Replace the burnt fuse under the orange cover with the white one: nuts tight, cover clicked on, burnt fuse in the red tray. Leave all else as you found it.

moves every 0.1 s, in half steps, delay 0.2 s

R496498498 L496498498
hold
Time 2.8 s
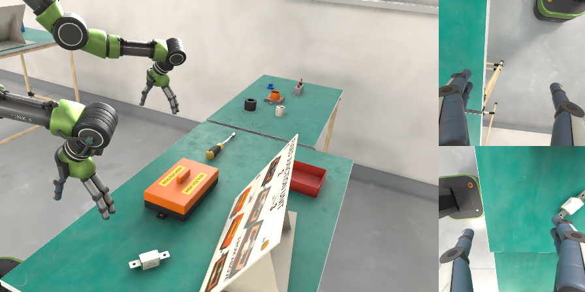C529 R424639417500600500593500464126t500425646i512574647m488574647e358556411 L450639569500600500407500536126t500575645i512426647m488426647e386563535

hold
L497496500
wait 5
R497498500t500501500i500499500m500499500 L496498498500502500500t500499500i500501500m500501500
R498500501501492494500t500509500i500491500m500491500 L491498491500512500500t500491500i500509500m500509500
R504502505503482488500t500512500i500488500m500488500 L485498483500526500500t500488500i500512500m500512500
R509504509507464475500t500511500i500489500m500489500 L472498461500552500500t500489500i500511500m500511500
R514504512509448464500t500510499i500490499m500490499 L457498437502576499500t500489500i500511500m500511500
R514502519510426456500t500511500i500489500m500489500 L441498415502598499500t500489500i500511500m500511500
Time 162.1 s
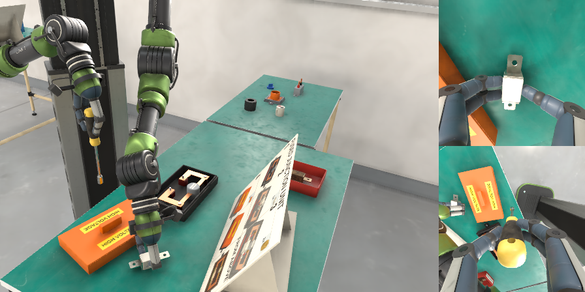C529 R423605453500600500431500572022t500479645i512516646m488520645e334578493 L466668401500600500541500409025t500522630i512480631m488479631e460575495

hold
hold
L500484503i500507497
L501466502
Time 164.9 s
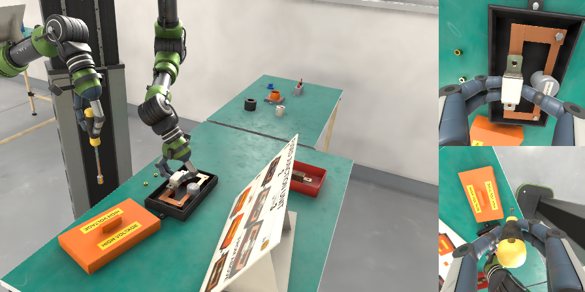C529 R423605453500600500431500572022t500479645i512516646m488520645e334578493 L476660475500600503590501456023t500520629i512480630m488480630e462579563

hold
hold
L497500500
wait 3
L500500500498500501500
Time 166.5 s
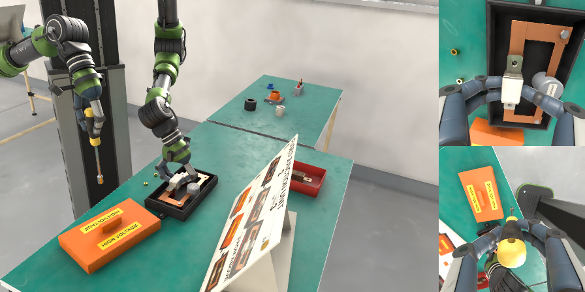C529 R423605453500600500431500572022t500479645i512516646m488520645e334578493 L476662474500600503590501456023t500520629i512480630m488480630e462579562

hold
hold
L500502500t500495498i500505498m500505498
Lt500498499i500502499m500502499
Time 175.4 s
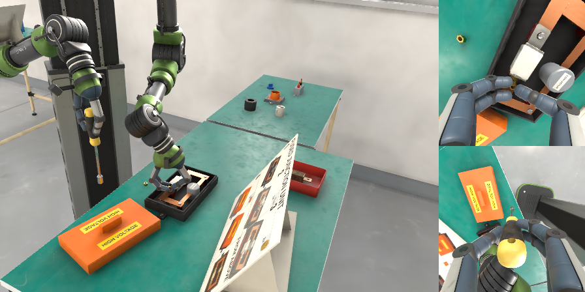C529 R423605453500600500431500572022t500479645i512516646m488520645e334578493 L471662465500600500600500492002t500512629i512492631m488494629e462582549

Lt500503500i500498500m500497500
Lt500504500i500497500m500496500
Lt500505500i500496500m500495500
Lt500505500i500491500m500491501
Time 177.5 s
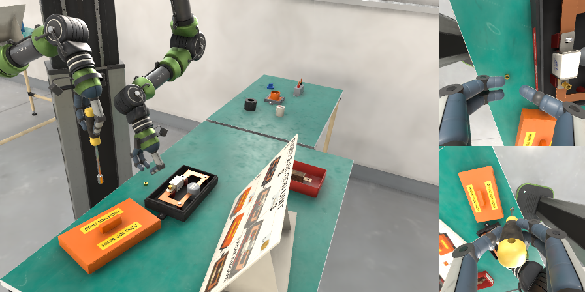C529 R423605454500600500431500572022t500479645i512516646m488520645e334578493 L452659482501600500572499431021t500520629i512482630m488482631e478576566

L498522501
L498512501
hold
hold
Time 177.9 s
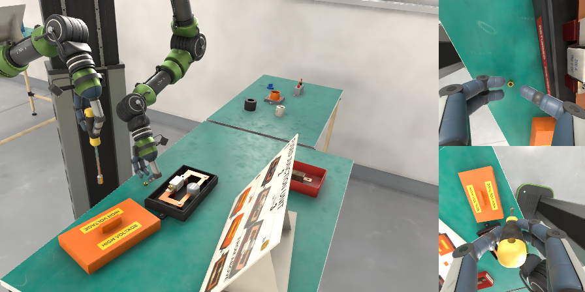C529 R423605453500600500431500572022t500479645i512516646m488520645e334578493 L451666483500600500566500425021t500520629i512482630m488482631e478576566

hold
L498512501
L500524503
L500532503
L500530503
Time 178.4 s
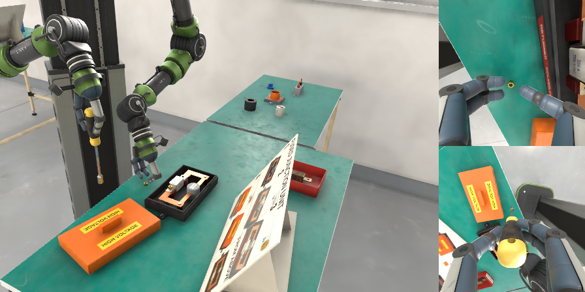C529 R423605454500600500431500572022t500479645i512516646m488520645e334578493 L451667483500600500566500425021t500520629i512482630m488482631e478577565

L498522501
hold
hold
Lt500497501i500504500m500504500
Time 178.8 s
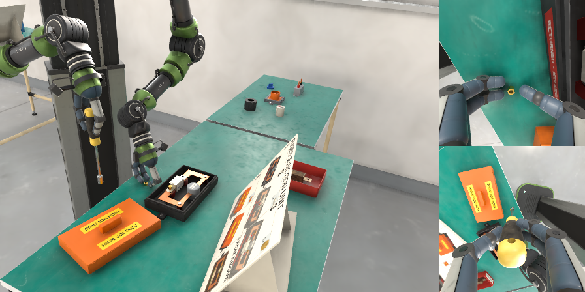C529 R423605453500600500431500572022t500479645i512516646m488520645e334578493 L451671483500600500566500425021t500520629i512482630m488482631e477577564

Lt500496501i500505500m500505500
Lm500505500
Lt500496500i500505500m500505500
Lt500495500i500505500m500505500
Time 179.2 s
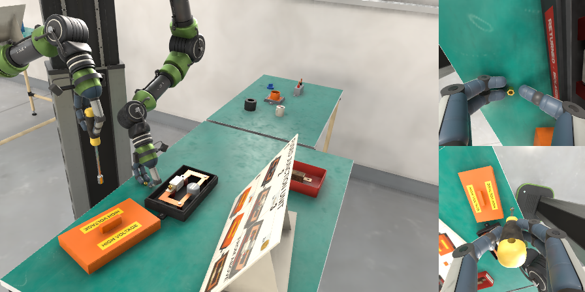C529 R423605454500600500431500572022t500479645i512516646m488520645e334578493 L451672483500600500566500425017t500518629i512484630m488484631e477577563

Li500505500m500505500
Lt500496500i500505500m500505500
Lt500496501i500505500m500505500
Lt500501500i500502500m500501499
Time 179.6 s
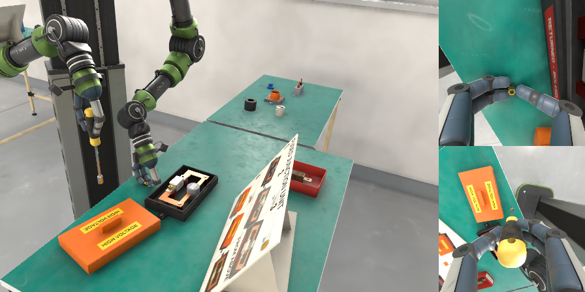C529 R423605453500600500431500572022t500479645i512516646m488520645e334578493 L451672483500600500566500425007t500514629i512490630m488490631e477577563

Lt500499499i500500499m500502498
Lt500498498i500500499m500503497
L500498503
L500494503m500503499
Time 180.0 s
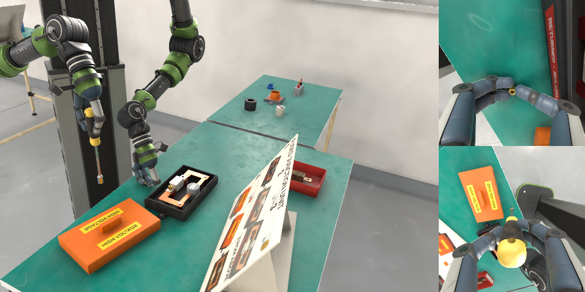C529 R423605453500600500431500572022t500479645i512516646m488520645e334578493 L451672483500600500566500425004t500513629i512494630m488491631e477577563

L500486503
L501482502t500498500
L500482500
L500486500m500503498
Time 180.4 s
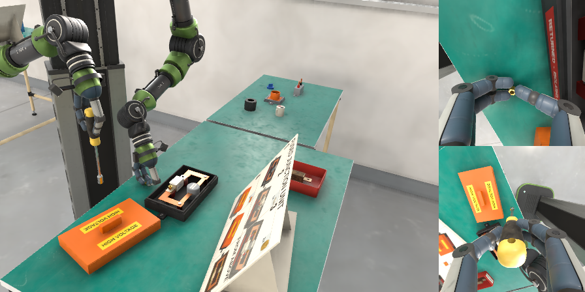C529 R423605453500600500431500572022t500479645i512516646m488520645e334578493 L451671483500600500566500425003t500513628i512494630m488492631e477577564

hold
hold
hold
L498486501
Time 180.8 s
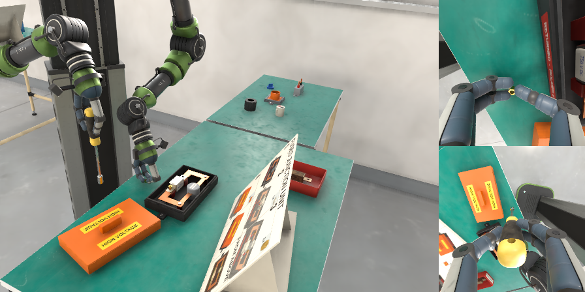C529 R423605454500600500431500572022t500479645i512516646m488520645e334578493 L451669483500600500566500425003t500512629i512494630m488492631e478577565

L501468502
L513438501
L533416501
L568424502
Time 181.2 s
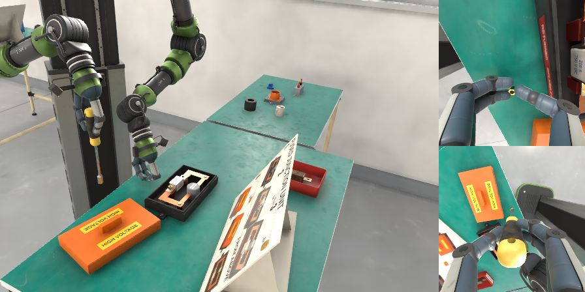C529 R423605453500600500431500572022t500479645i512516646m488520645e334578493 L451666483500600500566500425003t500512629i512494630m488492631e478577565

L602446505
L621474507
L622494505
L601514503
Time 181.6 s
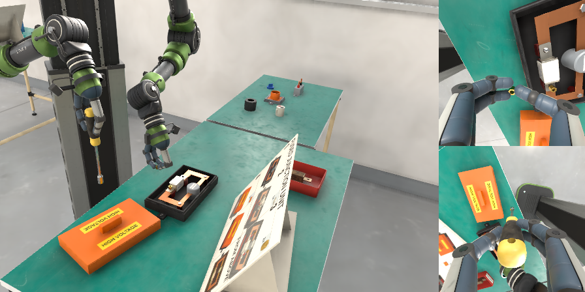C529 R423605454500600500431500572022t500479645i512516646m488520645e334578493 L463654483499600501566501425003t500512629i512494630m488492631e474573575

L576532502
L544536500
L523532498
L509520499
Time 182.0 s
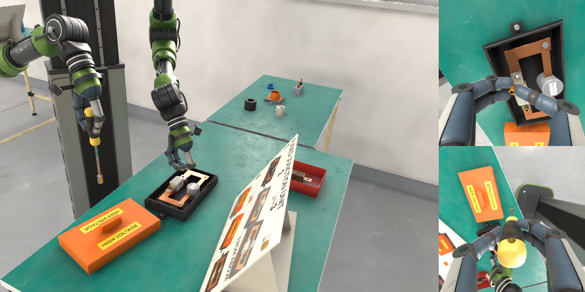C529 R423605454500600500431500572022t500479645i512516646m488520645e334578493 L479657484499600500566501425003t500512629i512494630m488492631e455573578

L503512500
hold
hold
hold
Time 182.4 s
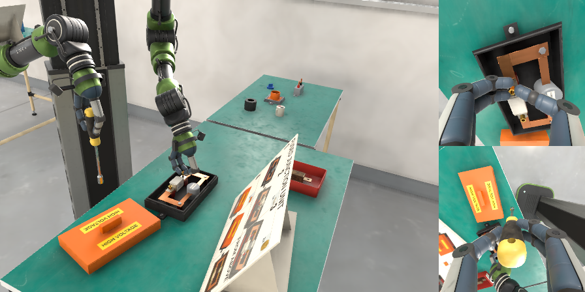C529 R423605453500600500431500572022t500479645i512516646m488520645e334578493 L481660484500600500566500425003t500512629i512494630m488492631e452573576

L500502503
hold
L500504503
L500506500
L500508500
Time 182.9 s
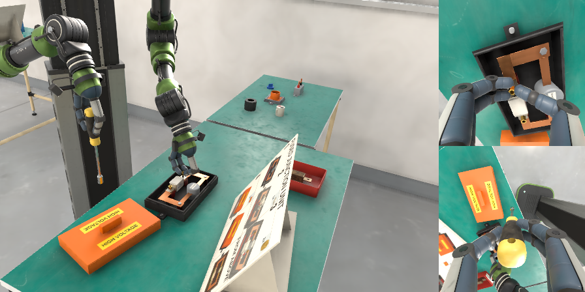C529 R423605453500600500431500572022t500479645i512516646m488520645e334578493 L481661484500600500566500425003t500512629i512494630m488492631e452573576

L500506500
L500504500
L500504500i500501500
Lt500499500m500501500
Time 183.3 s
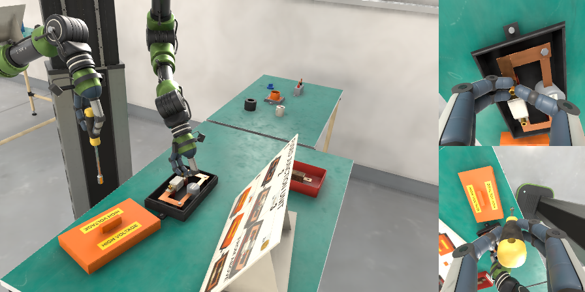C529 R423605454500600500431500572022t500479645i512516646m488520645e334578493 L481662484500600500566500425003t500512629i512494630m488492631e452574575

Lt500501500i500499500m500499500
Lt500502500i500497500m500498500
Lt500504500i500495500m500496500
Lt500505500i500495500m500495500
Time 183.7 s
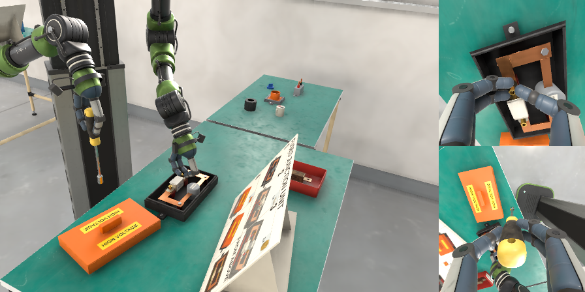C529 R423605454500600500431500572022t500479645i512516646m488520645e334578493 L481662484500600500566500425004t500513629i512494630m488491631e452574575

Lt500506500i500491501m500492500
Lt500503500
Lm500496500
hold
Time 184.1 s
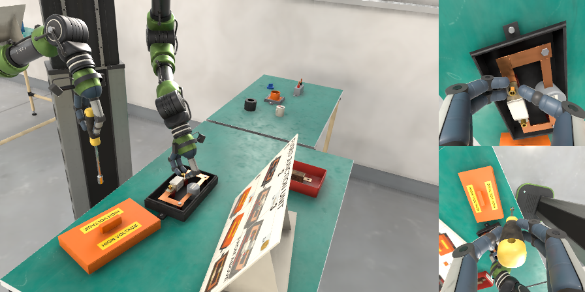C529 R423605454500600500431500572022t500479645i512516646m488520645e334578493 L481662484500600500566500425016t500519629i512486630m488485631e452574575

hold
Li500499500
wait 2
R511500505 L498486501
R527500507500496500500 L496472501498498501500
R557502513500490500500 L482452503494484505500
